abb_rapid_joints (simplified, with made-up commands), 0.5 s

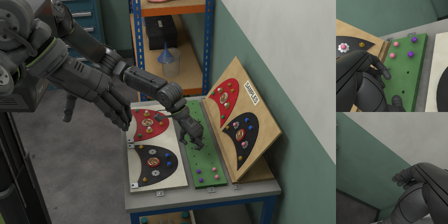R joints 37 122 -8 118 116 -70 20, 365 -389 546, 0 0 -100, 100 0 0, 81, tips 13 -10 103, 18 89 104, 3 90 105, -11 90 102, -24 88 86. L joints 26 26 -45 88 33 -54 6, 527 94 42, -1 0 -100, -83 55 1, 18, tips 14 -18 90, 14 -61 91, 6 -37 62, -8 -34 56, -18 -33 50. Torso joints 904. Base. Camera 517 -872 923, -5 80 -60, 100 5 -2
T_ROB_R: MoveAbsJ [37.4,121.6,-8.4,117.8,116.0,-69.6,20.5], v10, fine, tool0;
T_ROB_R: g_MoveTo 80.6;
T_ROB_R: Set_thumb [12.5,-10.4,103.3];
T_ROB_R: Set_index [17.8,89.0,104.3];
T_ROB_R: Set_middle [3.3,89.6,105.3];
T_ROB_R: Set_ring [-10.5,89.9,102.2];
T_ROB_R: Set_little [-23.7,87.8,85.8];
T_ROB_L: MoveAbsJ [26.2,26.0,-45.3,87.7,32.8,-53.5,6.1], v10, fine, tool0;
T_ROB_L: g_MoveTo 18.2;
T_ROB_L: Set_thumb [13.9,-18.3,90.1];
T_ROB_L: Set_index [14.2,-61.1,91.2];
T_ROB_L: Set_middle [5.6,-37.0,61.9];
T_ROB_L: Set_ring [-8.1,-33.8,55.5];
T_ROB_L: Set_little [-18.0,-33.0,50.0];
Set_torso [904.4];
Set_base [0.0,0.0,0.0];

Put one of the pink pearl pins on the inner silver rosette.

T_ROB_R: MoveAbsJ [37.6,121.7,-8.5,117.8,116.1,-69.7,20.5], v10, fine, tool0;
T_ROB_L: MoveAbsJ [40.8,8.9,-48.7,55.7,40.1,-44.9,-8.6], v300, fine, tool0;
T_ROB_L: Set_thumb [13.8,-18.3,90.1];
T_ROB_L: Set_index [14.2,-61.2,91.2];
T_ROB_L: Set_middle [5.6,-37.0,62.0];
T_ROB_L: Set_little [-17.4,-32.8,49.4];
Set_base [0.0,0.1,0.0];
